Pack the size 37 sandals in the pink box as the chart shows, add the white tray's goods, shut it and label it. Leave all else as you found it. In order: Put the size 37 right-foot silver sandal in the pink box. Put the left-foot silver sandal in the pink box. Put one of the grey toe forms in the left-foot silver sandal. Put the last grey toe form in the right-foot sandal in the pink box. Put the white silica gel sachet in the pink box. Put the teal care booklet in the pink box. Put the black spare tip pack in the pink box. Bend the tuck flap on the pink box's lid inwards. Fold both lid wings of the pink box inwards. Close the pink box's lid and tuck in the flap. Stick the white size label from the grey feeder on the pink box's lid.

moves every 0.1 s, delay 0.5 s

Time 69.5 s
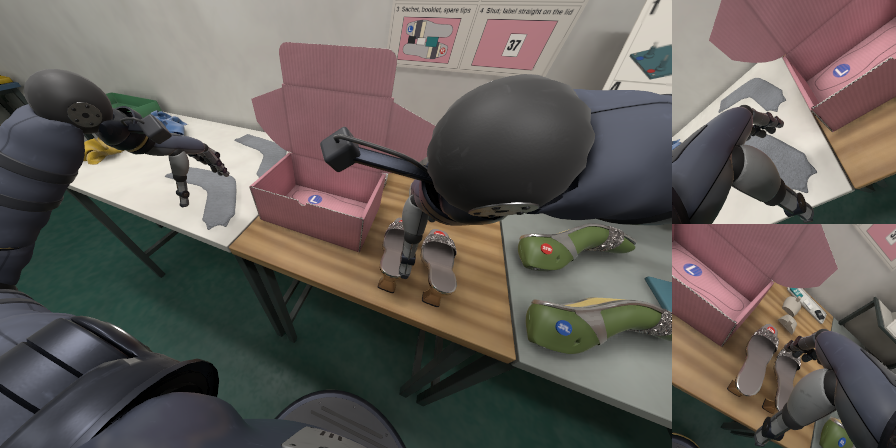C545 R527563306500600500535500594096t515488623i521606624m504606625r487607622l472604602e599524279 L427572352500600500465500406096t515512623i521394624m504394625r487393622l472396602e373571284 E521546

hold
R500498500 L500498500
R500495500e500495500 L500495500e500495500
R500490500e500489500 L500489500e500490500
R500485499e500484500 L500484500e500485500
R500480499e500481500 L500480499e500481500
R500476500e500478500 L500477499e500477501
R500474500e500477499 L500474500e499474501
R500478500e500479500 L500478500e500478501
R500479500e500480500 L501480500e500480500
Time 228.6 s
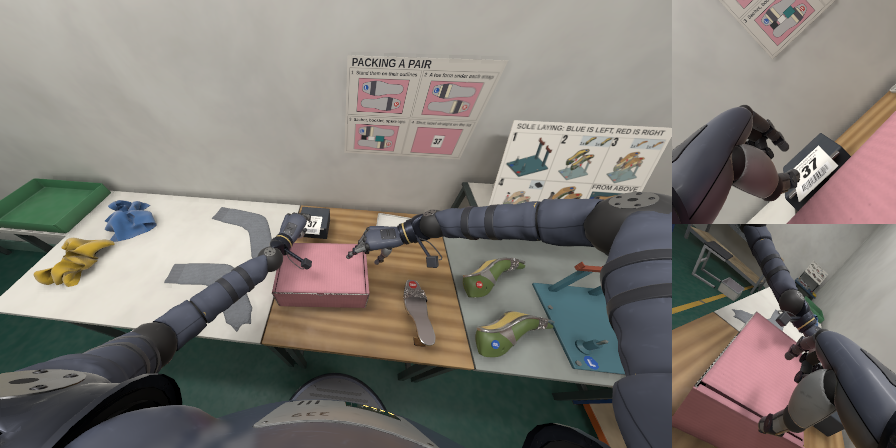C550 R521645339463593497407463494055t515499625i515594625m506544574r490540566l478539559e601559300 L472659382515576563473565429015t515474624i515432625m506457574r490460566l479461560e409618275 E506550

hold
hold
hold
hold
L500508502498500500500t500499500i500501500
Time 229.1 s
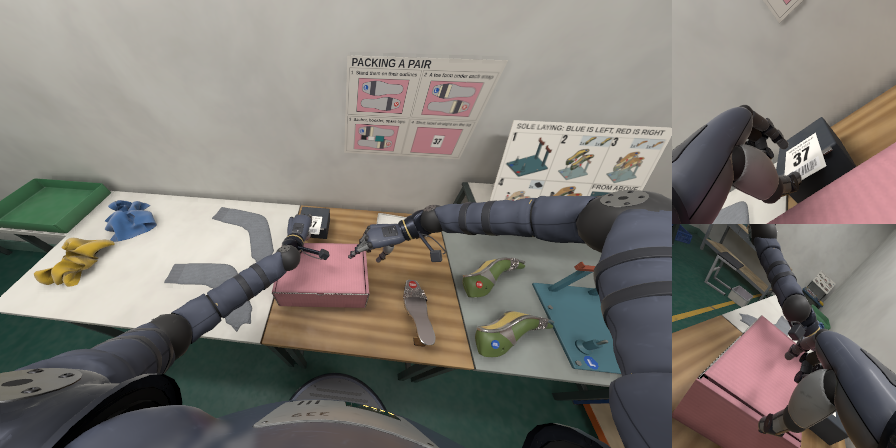C550 R521645339463593497408463491055t515499625i515594625m506544574r490540566l478539559e600559301 L474664383506583556491556418019t515477624i515429625m506457574r490460566l479461560e415620277 E506550

R500500500 L500516504497500500500t500496499i500504499l500499499
L501516506498500500500t500499500i499500500l500499500
L500512506499500500500t500496499i500504499l500500499e507499506
L500506504t501493499i501507499m500500497r500500497l500500497
Lt501492499
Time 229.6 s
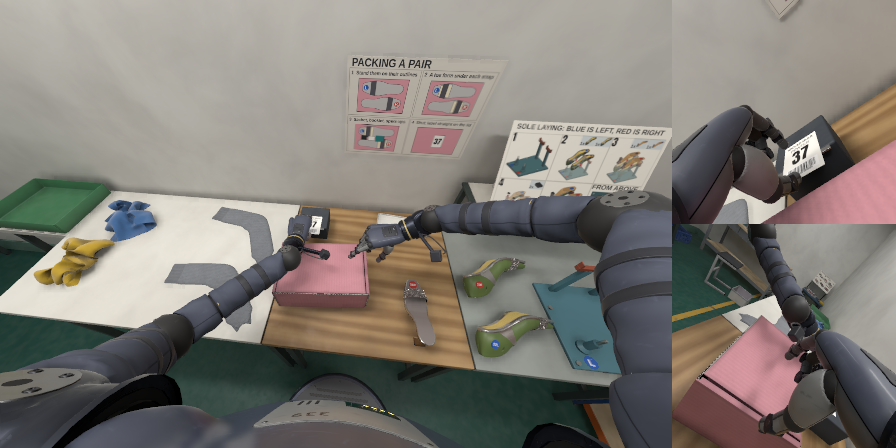C550 R521645339463593497408463492055t515499625i515594625m506544574r490540566l478539559e600559301 L474665383506584555491555417019t515477624i515429625m506457574r490460566l479461560e416620278 E506550

Lt500503501i500497501m500500501r500500501l500500501
Lt499501501i499499501
L500500500t499500501i499501501
Lt500496500
Lt500496500i500505500
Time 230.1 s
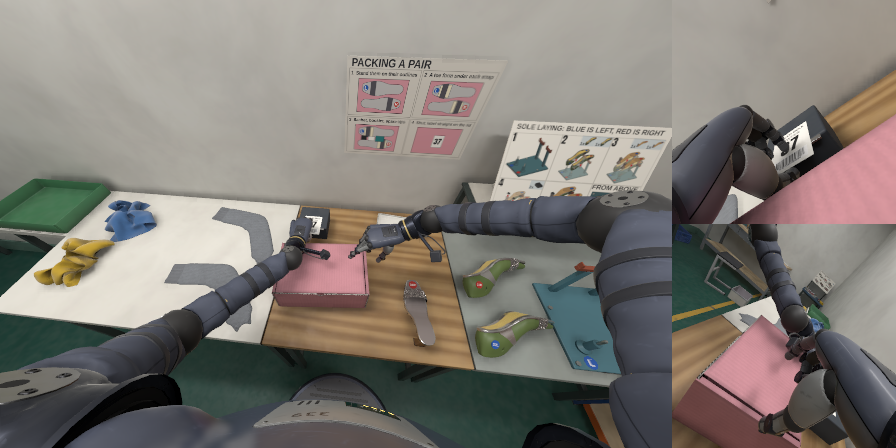C550 R521645339463593497408463492055t515499625i515594625m506544574r490540566l478539559e600559301 L474671385506585553491553416007t516469623i516437624m506457571r490460563l479461557e419620280 E506550

Lt500496500i501505500
Lt500496500i501505500
Li501505500
Lt500496500i500501500
Lt500496500
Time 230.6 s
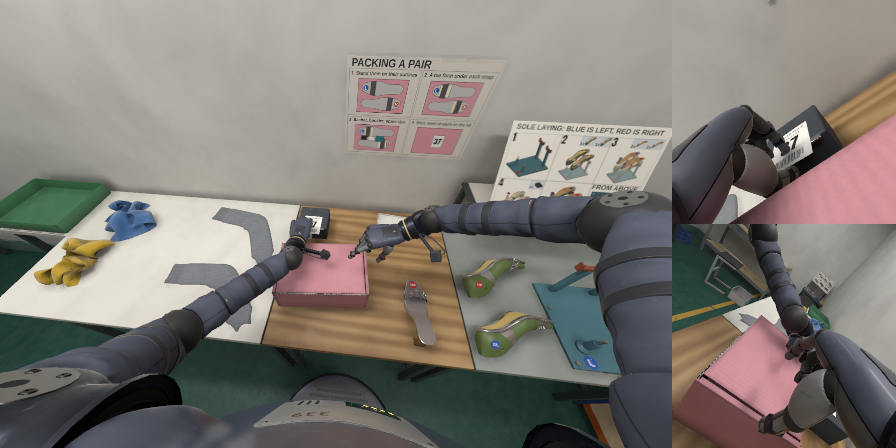C550 R521645339463593497408463492055t515499625i515594625m506544574r490540566l478539559e600559301 L474671385506585553491553416006t515468624i515438626m506457574r490460566l479461559e419620280 E506550

Lt500495500
Lt500499499i500503499
Lt501495498i501508498m500500499r500500499
Lt501492497i502511496m500500497r500500497l501500497
Lt500493498i501509497
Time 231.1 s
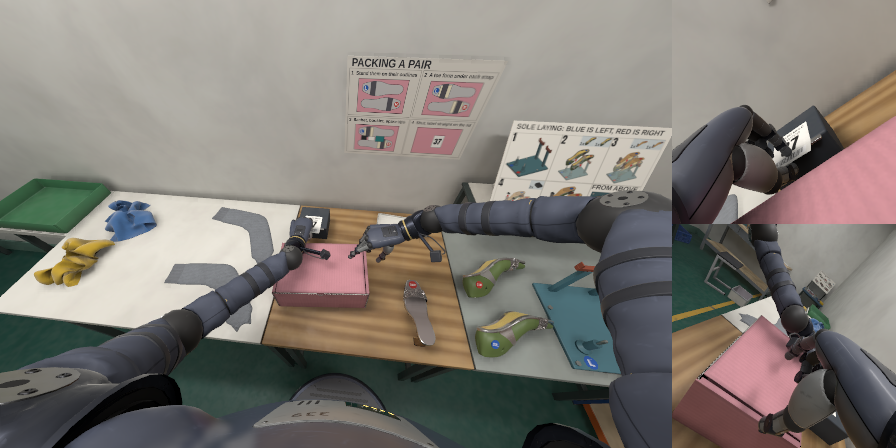C550 R521645339463593497408463492055t515499625i515594625m506544574r490540566l478539559e600559301 L474670385506585553491553416001t515465625i516440626m506457574r490460566l479461559e419620280 E506550

Lt501495499i501507498m500500497r500500497
L500500500t500497499m500500497r500500497l500500498
L500498501t500497499i501507498m500500497l500500498
L500495502t500496499i501508497m500500497r500500497l500499498
L500492502m500500497r500500497l501499498
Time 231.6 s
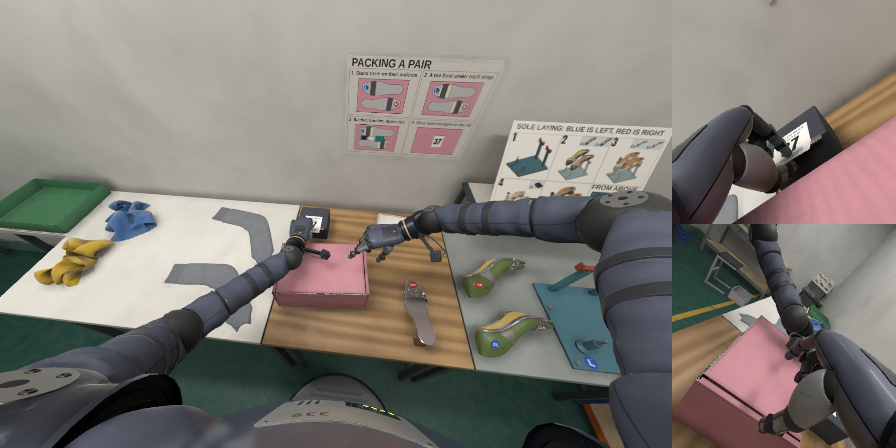C550 R521645339463593497408463492055t515499625i515594625m506544574r490540566l478539559e600559301 L474670385506585553491553416000t515461623i516443625m506456572r490460564l479461557e419620280 E506550

L500487501m500500497l501499498
L500481499t501496499i501504499m500500497r500499498l500499498
L500474495504499500500m500500497
L499467489509498499500t500495498m500499498r499499498l500499499
L499463484513498499500m500499498r499499499l500499499e487504483
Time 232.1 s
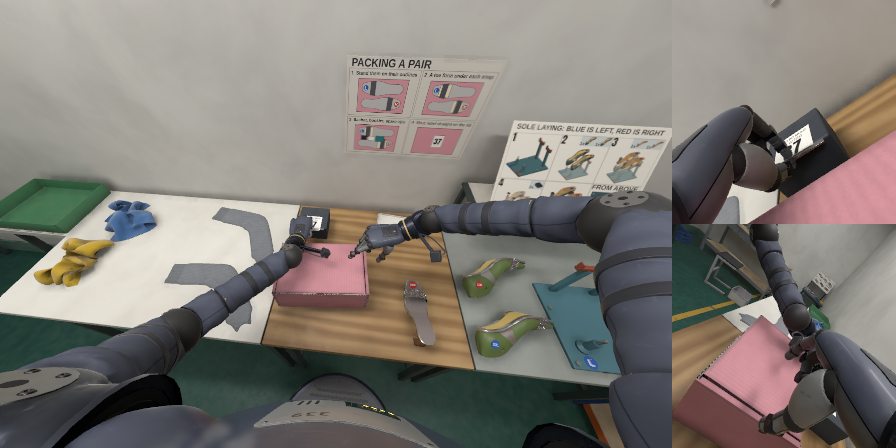C550 R521645339463593497408463492055t515499625i515594625m506544574r490540566l478539559e600559300 L474668386506585553491553416000t515460623i517447624m507456567r490460560l479460554e418619280 E506550

L498461482515498499500
L498469486512498499500t501496499i500504499r500499499
L499485493506499499500r500499499
Lr500498499
Lt501495499
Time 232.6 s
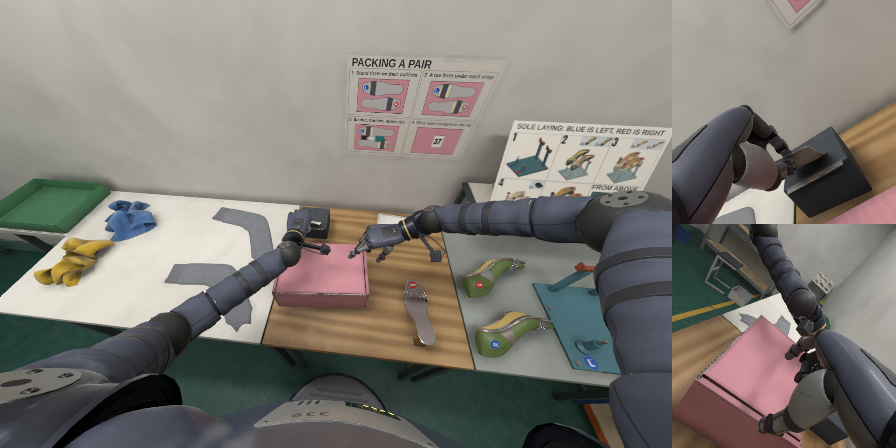C550 R521645339463593497408463492055t515499625i515594625m506544574r490540566l478539559e600559301 L474653382505578562493563422000t515459623i517447624m507455563r490459557l479458552e413619276 E506550

Lt501494498
Rt505503500i500503499m500500501
Rt532521499i502514496m500499515r499499505l500500501 Li501505498
Rt554547487i506533486m498529545r498509535l500500516
Rt551571468i509542476m497582543r494552554l493522541
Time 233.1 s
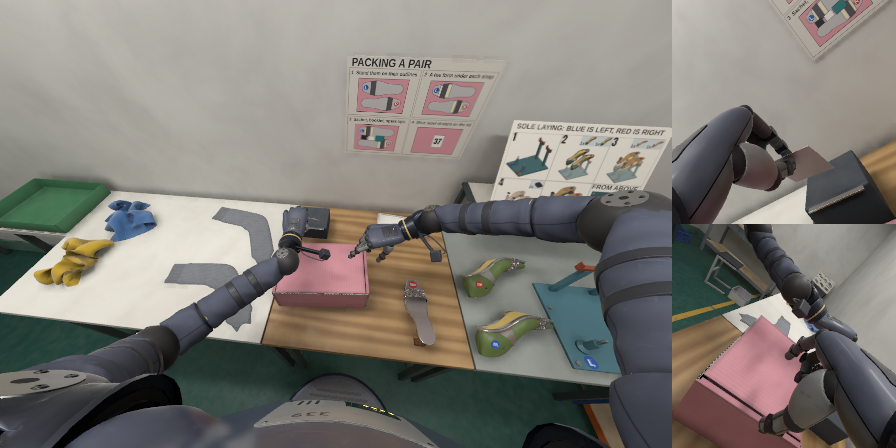C550 R521645339463593497408463492055t515499625i515594625m506544574r490540566l478539559e600559300 L473644379505571570495571429000t515459623i517448624m507455563r490457556l478458551e411620272 E506550

Rt517579454i509529481m499601513r493596530l483566536
Rt487562461i506514488m501576486r495589500l479580509
Ri503506494m501532482l487555489
Rt489510494i499500500m500507494l497519488
Rt496494506i494478517m499479512r500493504l501501498
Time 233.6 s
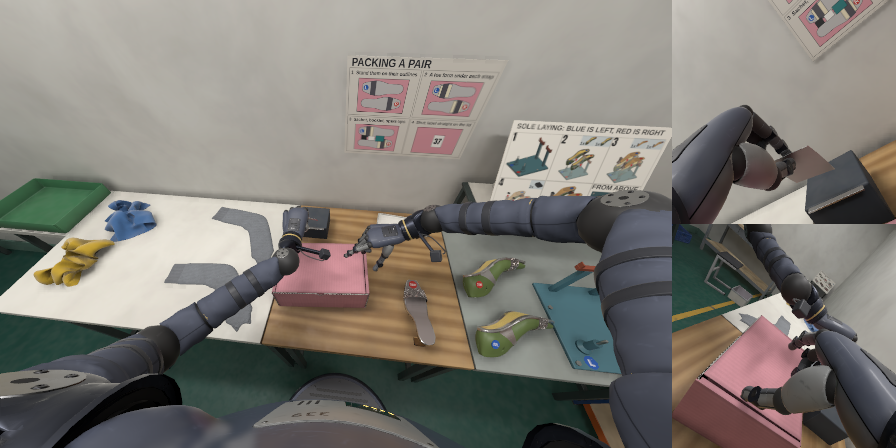C550 R521645339463593497408463492044t576556605i522633608m503596627r487567616l477548592e600559301 L473644379505571571495571429000t515459623i517448624m507455563r490457556l478458551e411620272 E506550

Rt495479513i491445529m499432515r502455516l502483509
Rt485465512i492420521m501404483r505414496l511442507
Rt472457502i497434508m503424455r506416459l516426478
Rt471461494i501463498m502465455r505451451l513445459
Rt480475493i501489498r502487469
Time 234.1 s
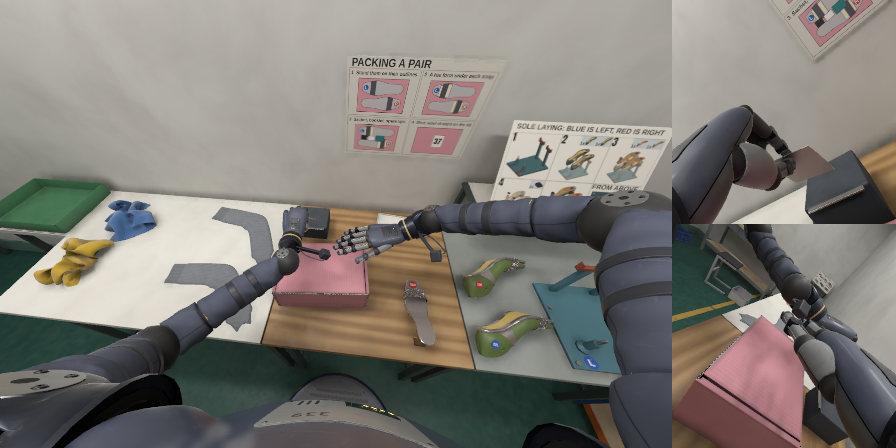C550 R521645339463593497408463492018t557599579i522628611m504635616r483632609l460616592e600559301 L473644379505571571495571429000t515459623i517448624m507455563r490457556l478458551e411620272 E506550

Ri500496499m500499493l503498487
Rt496498498i500496499r500500494l501500495
R496502502500501500500t498499499i500496499 L504498488504499499500
R488504507500502500500 L510493468511497496500
R483506509500502500500 L515492452515496495500e508515463
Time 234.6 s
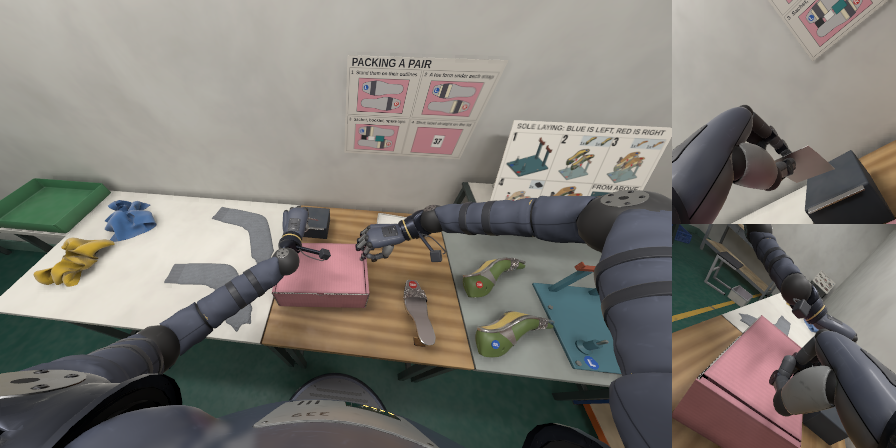C550 R521645339463593497408463492000t526547583i517553626m506544577r490540572l477538564e600559301 L473644379505571571495571429000t515459623i517448624m507455563r490457556l478458551e411620272 E506550

R482506509500503500500 L517495446516495494500e508512464
R482507510500503500500i500499500 L518501446515496494500
R482507512500503500500 L519508447513497495500
R483507511500503500500 L517516450510497497500
R483507511501503500500 L516522452508498497500
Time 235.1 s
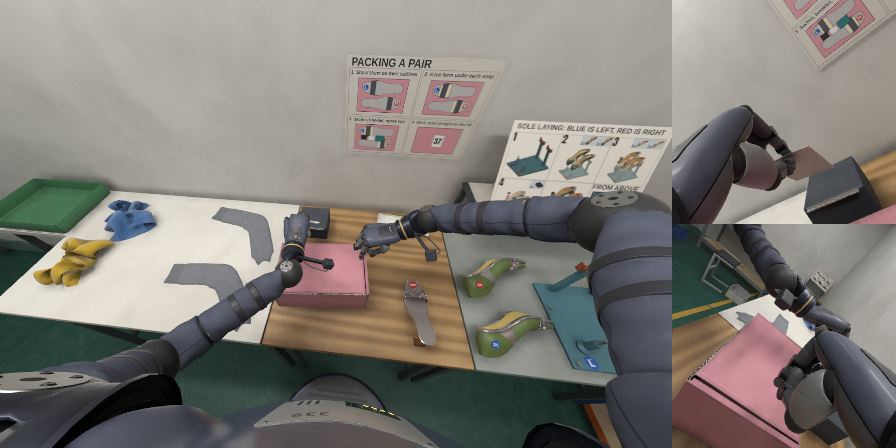C550 R517646342463593497407463493000t521545580i517549625m506544575r490540566l478538560e596561302 L477642367505561579501579439000t515459623i517448624m507455563r490457556l478458551e413624262 E506550

R486505508 L511519464505499498500
R493502503 L505509483
hold
L501501500500500500500
hold
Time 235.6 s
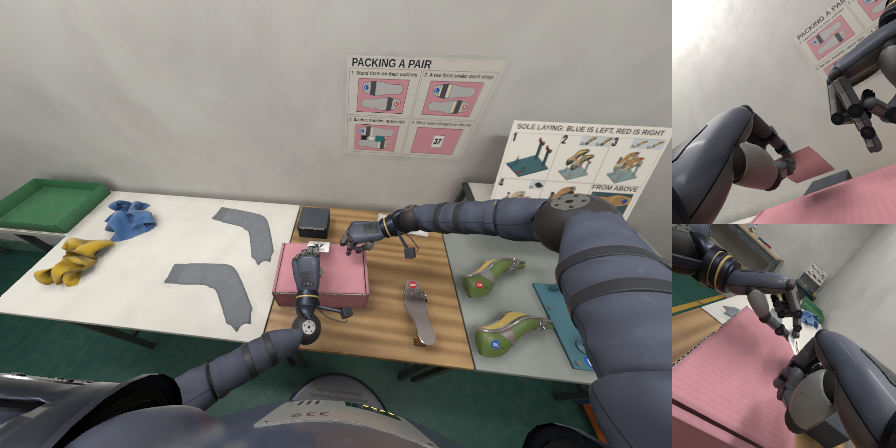C550 R507650348463593499407463499000t521544580i517547624m506544575r490540566l478538560e588566306 L486647340504542591511590458000t515459623i517448624m507455563r490457556l478458551e419629246 E506550

L500500500t502494498i500504499
R494500500 L499503500
R482500501 L499508499
R474501501 L500512499
R471502501 L500511499
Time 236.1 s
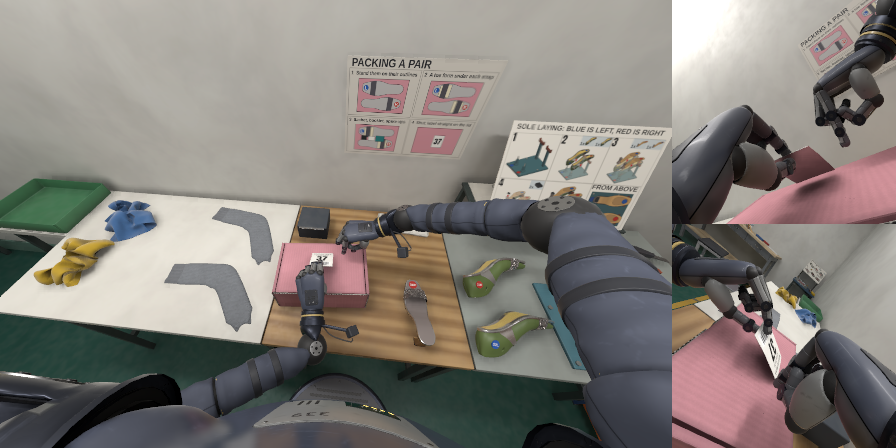C550 R506651349463593500407463499000t521544580i517547624m506544575r490540566l478538560e587567306 L487649335504540591512591460000t515459623i517448624m507455563r490457556l478458551e420630244 E506550

R473505501 L500510498
R475509501 L500510497
R482510500e486514500 L500507498
R492505500 L500503499
hold
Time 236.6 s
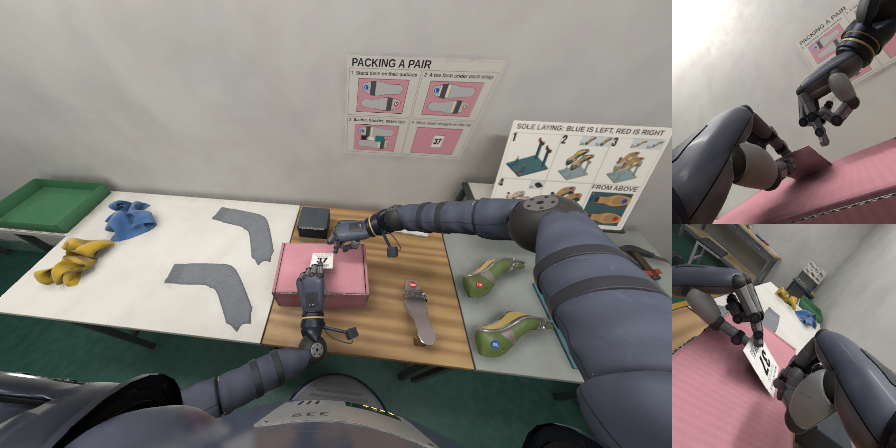C550 R495652349463593500407463499000t521544580i517547624m506544575r490540566l478538560e580568308 L487654335504540592512591460000t516459623i517447625m507455563r490457556l478458551e421630245 E506550

hold
hold
R500507501 L500500500
R500513502
R500516502
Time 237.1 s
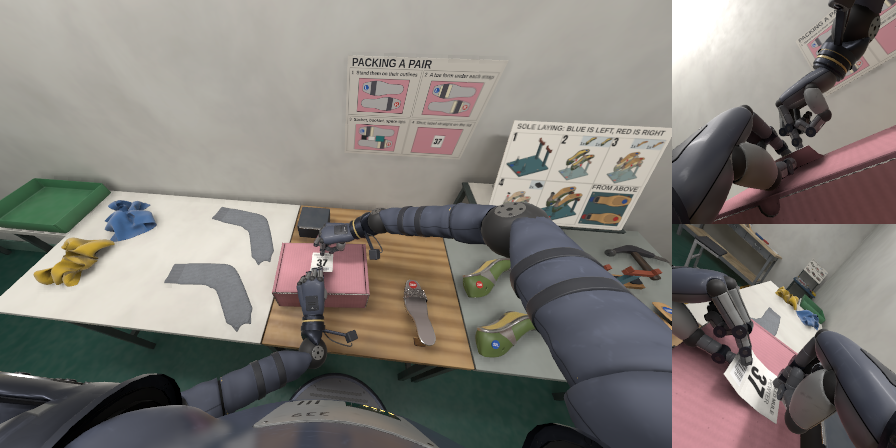C550 R488654350463593500407463499000t521544580i517547624m506544575r490540566l478538560e574573309 L487656334504540591511591460000t516459623i517447625m507455563r490457556l478458551e422630245 E506550

R500514502
R500509501
Lt501495499i500503499
Ri500502501 L500498499t500498500i500501500
Lt500501500i500499500
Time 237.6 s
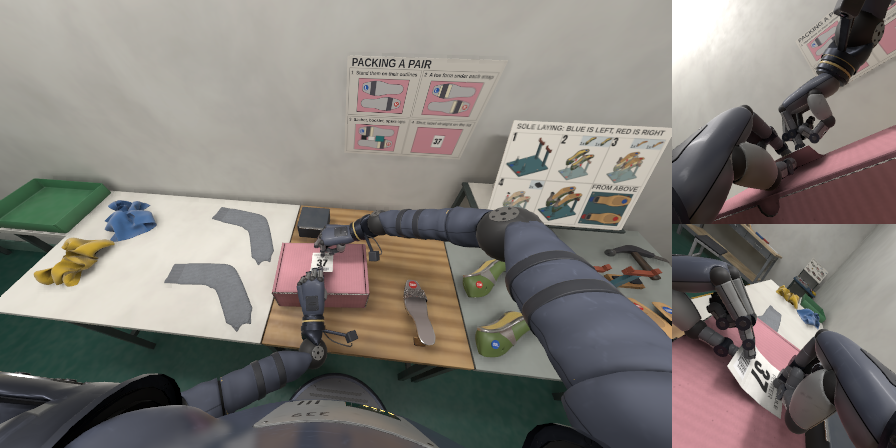C550 R489659350463593500407463499000t521544580i517547624m506544575r490540566l478538560e572576308 L487656334504540591512591459000t516459623i517448625m507455563r490457556l478458551e422630245 E506550

L500497500t500502500i500498500
L500497499t500503500i499496500
L500497492t500503499i499495500
Ri499502501 L500496485t501505499i499494500m500501505r500502503l501502502
L500493479t501503499i499495500m500501504r500501503l500501503
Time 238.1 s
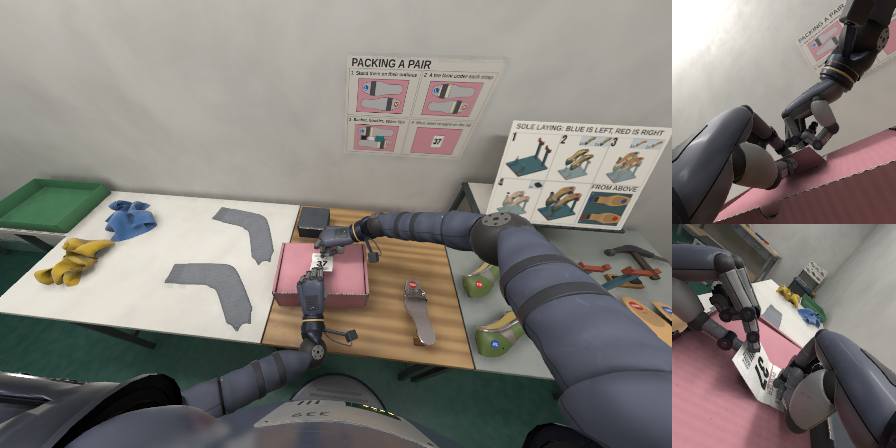C550 R488660351462593500407462499000t521544580i518547624m506544575r490540566l478538560e571578308 L487656335504540591512591460000t515461624i517447625m507455563r490457556l478458551e422630245 E506550

R501505500i499500500 L500490476t501501499i499496500m500501508r500502506l501502506
L499488475r500501504
Ri500499500 L499488478t500501500m499499504l500500503
Ri500498499 L499493487m499500502r500500502l500500502
Li500499501m500500502r500500502l500500502
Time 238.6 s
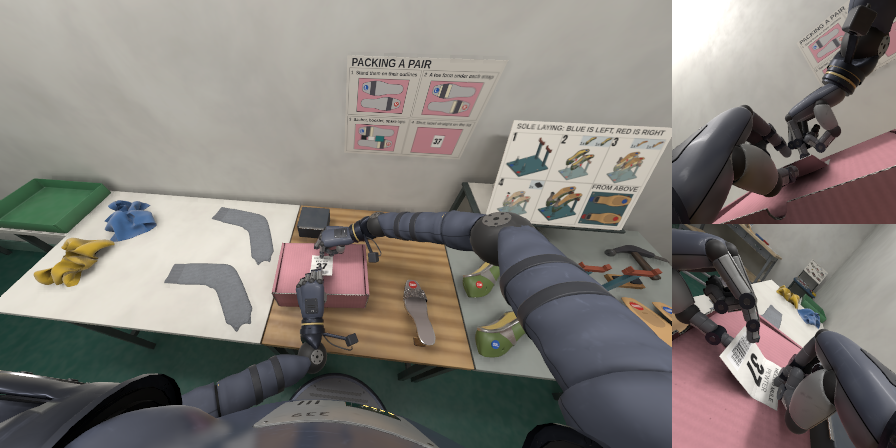C550 R488660351462593500407462499000t521544580i517550625m506544575r490540566l478538560e571578308 L487654329504540591512591460007t515470624i516440625m507456566r490458558l479460553e420630242 E506550

Lm500500502r500500502
Ri500497499 Lm500500502r500500502
Ri500496499 Lt500500501
hold
R501499499i500498499 L500499507t500499501r500501501
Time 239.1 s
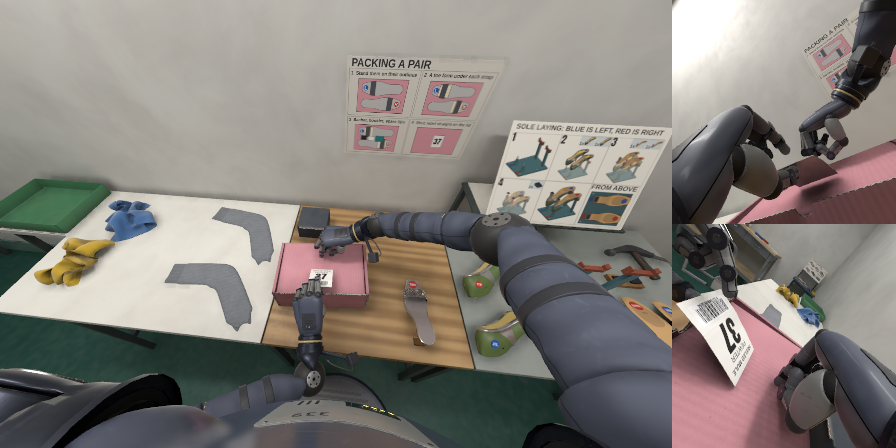C550 R488660351462593500407462499000t521544580i517550625m506544575r490540566l478538560e571578308 L487649321504540591511591460008t515470624i515437626m506457573r490459564l479461559e417628236 E506550

R502488499i500496499 L500497518
R502477500i500497499 L500496526
R502472500i500501500 L501498530t500499500
R502478499 L501504525
L500510514
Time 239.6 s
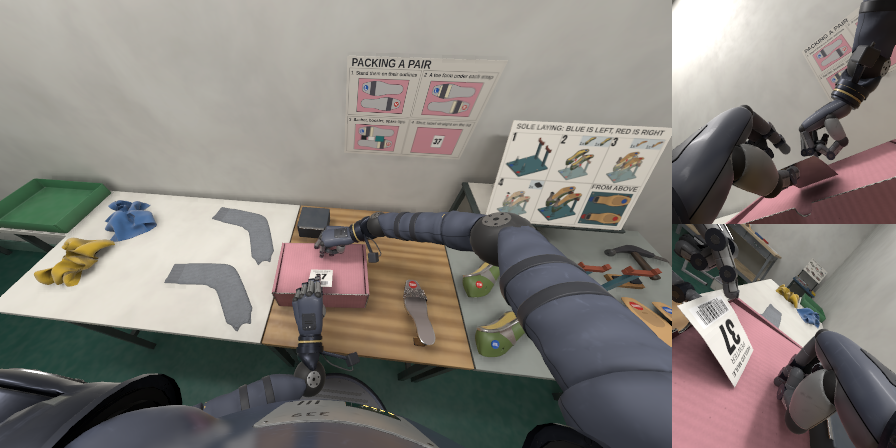C550 R489660351462593500407462499000t521544580i517548625m506544575r490540566l478538560e571577308 L487649322504540591512591460008t515470625i515437626m506457574r490459565l479460559e417628237 E506550

R500501499 L500513504498500500500
R499509498 L500512499496500500500t500500499
R499513497 L500510498493500500500t499500499
R499514497 L500510498490500500500
R499510498 L500507499491500500500
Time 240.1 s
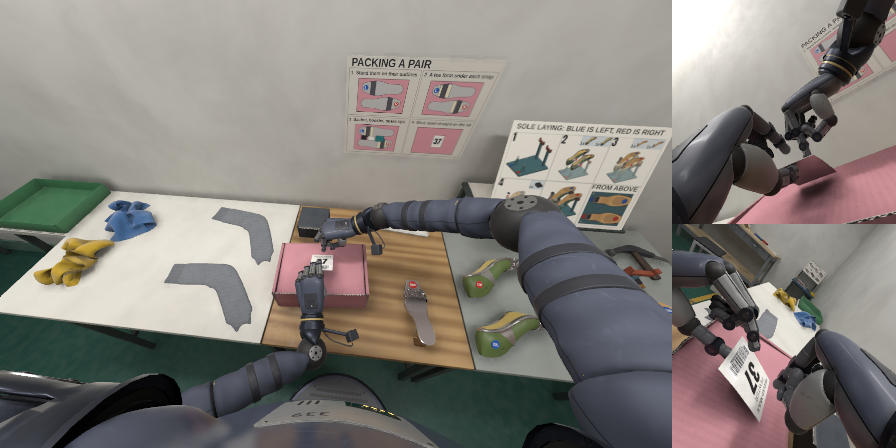C550 R489649350463593500407463499000t521544580i518545624m506544575r490540566l478538560e576569309 L487650334504540591511591460007t515469625i515437626m506457574r490460566l479460559e420630244 E506550

R499505499 L500503499
hold
hold
hold
hold
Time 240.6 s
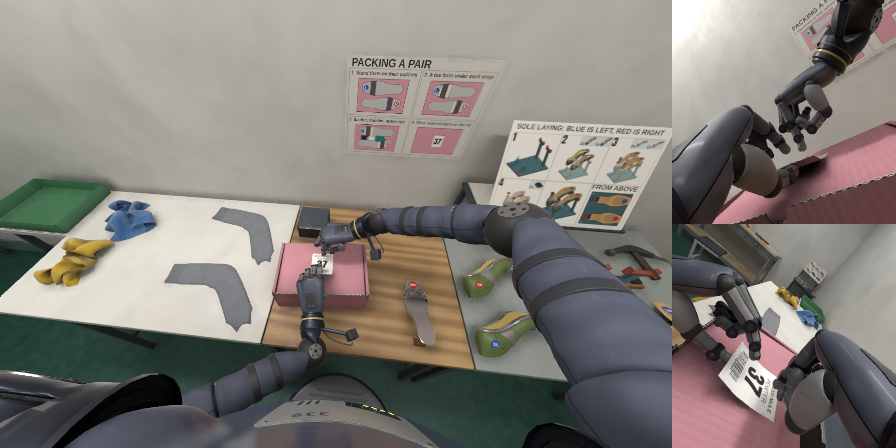C550 R489655349463593500407463499000t521544580i518545624m506544575r490540566l478538560e575573309 L487656333504552585512585448007t515469624i515437626m506457574r490460566l479460559e420630242 E506550

R500505500
R500511500 Lt500501500
R500513500
R500512500
R500507500
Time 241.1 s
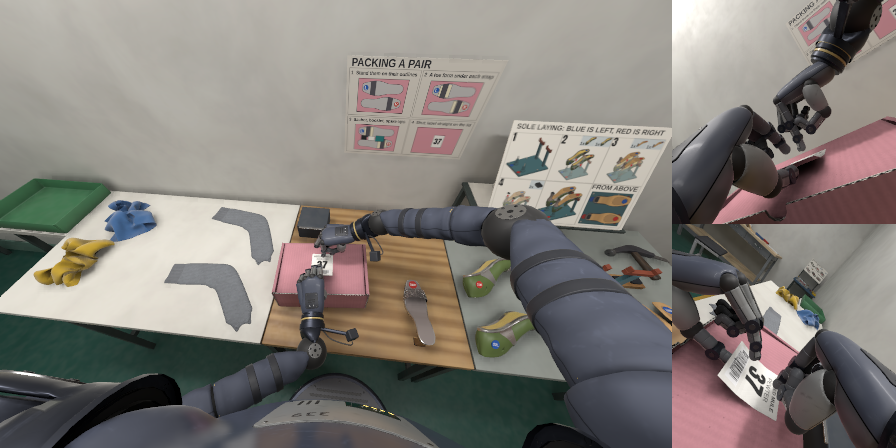C550 R489656349463593500407463499000t521544580i518545624m506544575r490540566l478538560e574574308 L487656333504552585512584448007t515469624i515437626m506457574r490460566l479460559e420630242 E506550

R501506499i499505502
Ri499502501 Lt501500501
Ri499503501
Ri499503501 Lt501499501
Lt501499500
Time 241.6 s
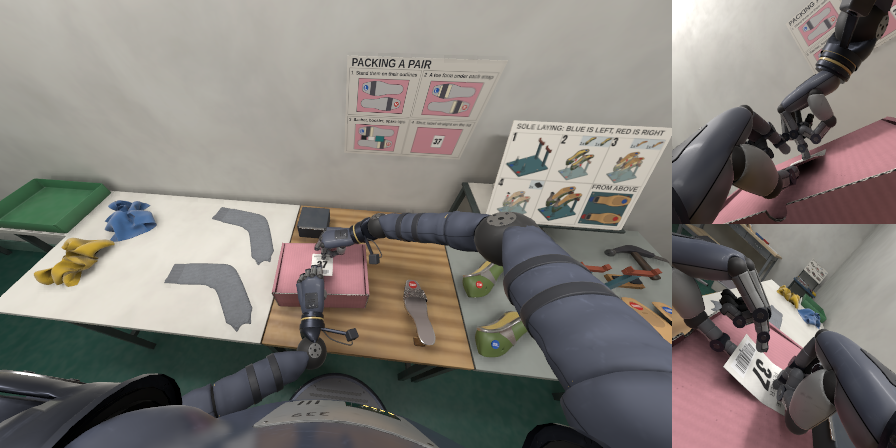C550 R489660350462593500407462499000t521544580i518545624m506544575r490540566l478538560e572578308 L487656334504552585511584448008t515470624i515437626m506457574r490460566l479460559e420630242 E506550

Ri499504501
L500500499
L500500496
L499500494
R500505500 L500500492
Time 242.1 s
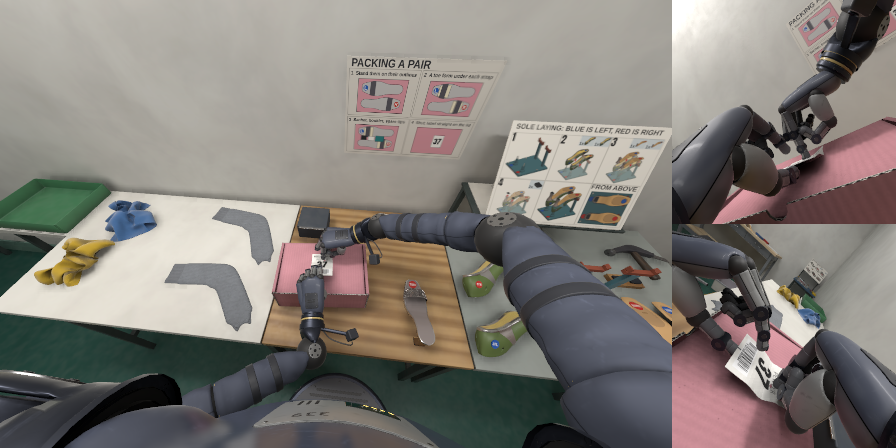C550 R489660349462593500407462499000t521544580i517546624m506544575r490540566l478538560e573578308 L487656333504552585511584448007t515469625i515437626m506457574r490460566l479460559e420630242 E506550

Ri499505502 L500500493t500500499
Ri499506502
Lt499500499
hold
L500500497499500500500
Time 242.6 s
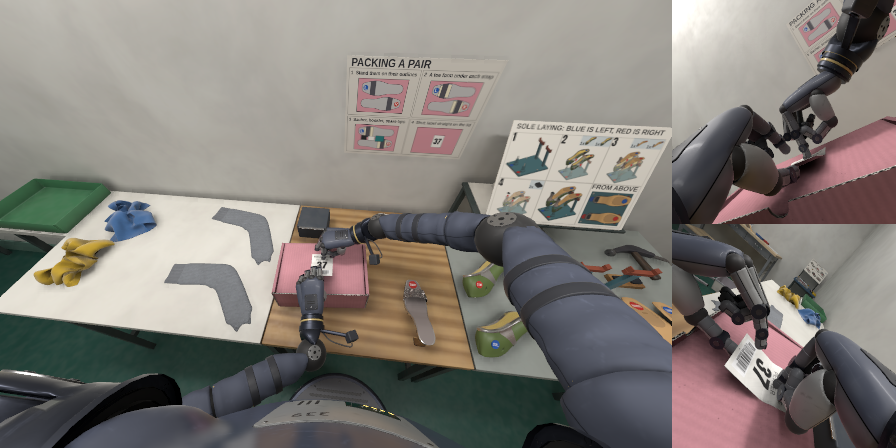C550 R489660349462593499407462499000t521544580i517546624m506544575r490540566l478538560e573577307 L487656332504552585512585448007t516469625i515437626m506457574r490460566l479460559e419629241 E506550

L500500500494500501500
L500500503488500501500
L500499506486500500500t500499500
L500500506486500500500e499500500
Ri499503501 L500501505486500500500
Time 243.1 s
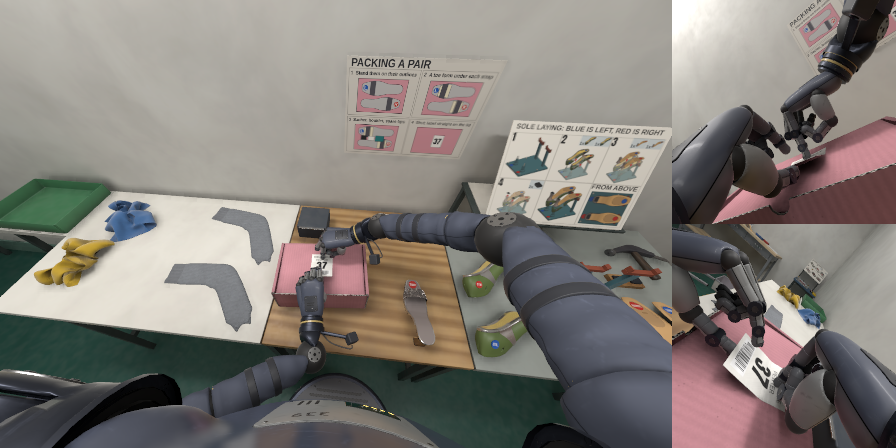C550 R489660349462593500407462499000t521544580i517548625m506544575r490540566l478538560e572578308 L487656331504552585512584448008t515470624i515437626m506457574r490460566l479460559e419629240 E506550

L499501505486500501500
L499500504486500501500
L500500504487500500500
L500500503492500500500
hold
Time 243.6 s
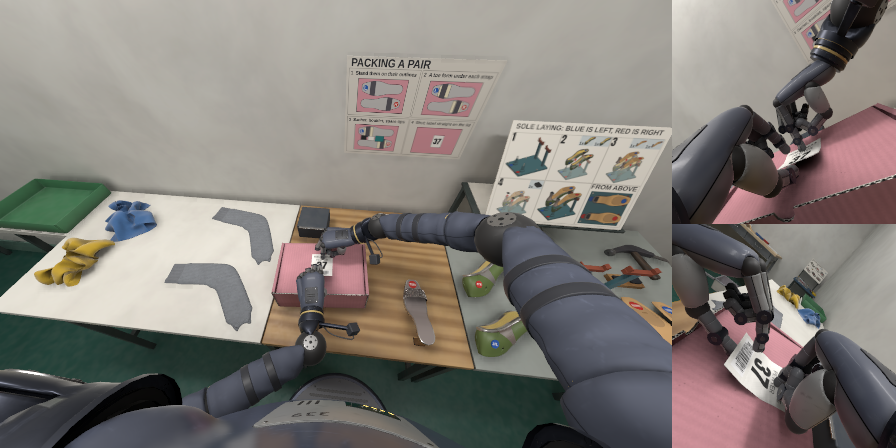C550 R489660349462593500407462499000t521544580i517549625m506544575r490540566l478538560e572578308 L487657333503571570511569429006t515469624i515437626m506457574r490460566l479460559e419629239 E506550

Ri499502501
hold
hold
Ri500501500
hold
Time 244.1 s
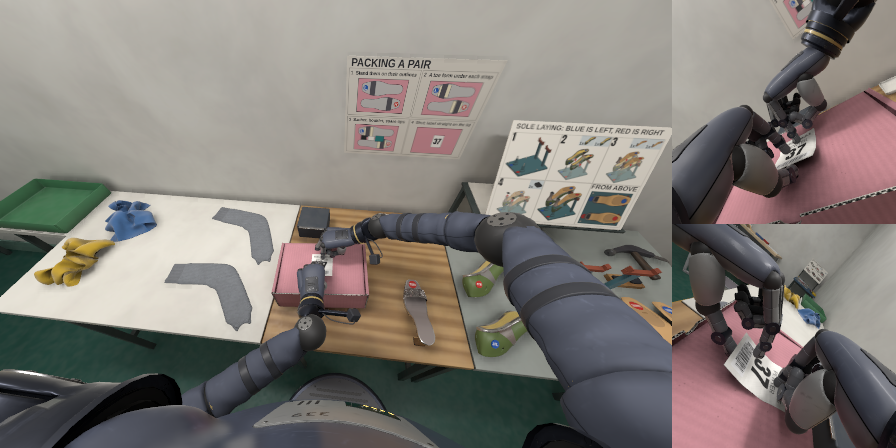C550 R489660349462593500407462499000t521544580i517549625m506544575r490540566l478538560e572578308 L487657333503583556510556418006t515468624i515437626m506457574r490460566l479460559e421630240 E506550

L499501502
hold
hold
hold
L500500496
L500500491
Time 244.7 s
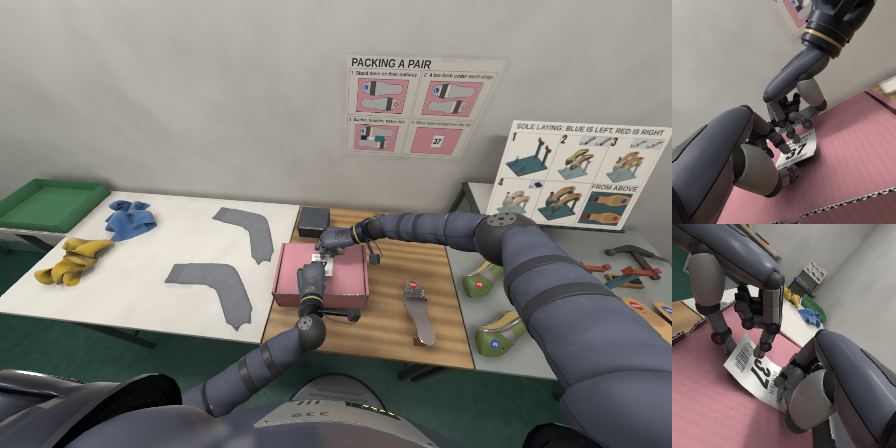C550 R489660350462593500408462499000t521544580i517549624m506544575r490540566l478538560e573578308 L487658334503582557510556418006t515468624i515437626m506457574r490460566l479460559e421630240 E506550

L499501489
Ri499500500 L499501490
L500500494
Ri500499500
hold
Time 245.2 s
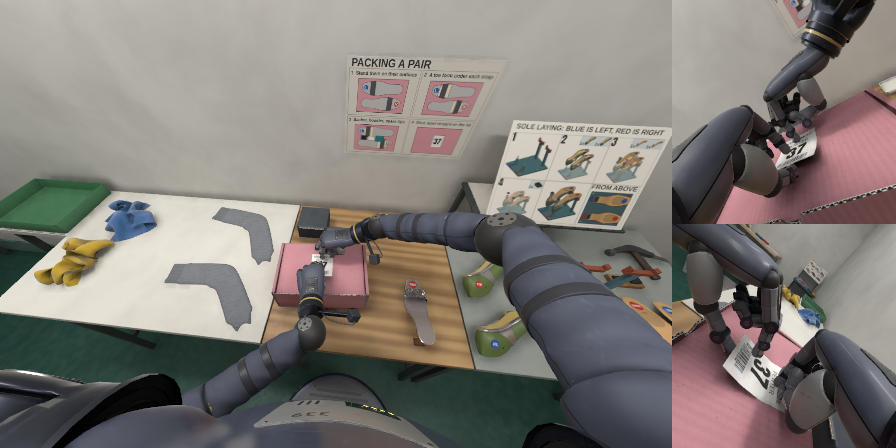C550 R489660349462592500408462499000t521544580i517549624m506544575r490540566l478538560e572578308 L487657332503582556510556418006t515468624i515437626m506457574r490460566l479460559e420630239 E506550

Ri500498499
R500504500 L498498500t500502500i500499499
R500496500i500497499 L492483494499501500500
R500487498 L483469489499502500500t500504500i500496500e477492495
R500487486 L468472489499503501500t500506500i499494500e461484496
